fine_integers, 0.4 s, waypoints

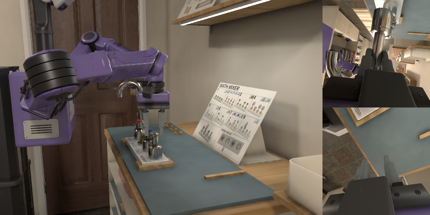R 392 -296 169, 0 0 -100, 98 -19 0, 34. L 406 30 233, -19 -78 -59, 97 -23 0, 21. Base. Camera 226 -1140 395, 22 96 -17, 98 -22 -1
39240,-29560,16857,-24213,-19967,-10,3393,40626,3008,23271,18767,14842,-9526,2136,0,0,0

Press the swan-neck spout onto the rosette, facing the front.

39235,-29560,16871,-24221,-19974,-9,3393,40796,1622,17814,15541,16230,-8746,46,13,5,-1
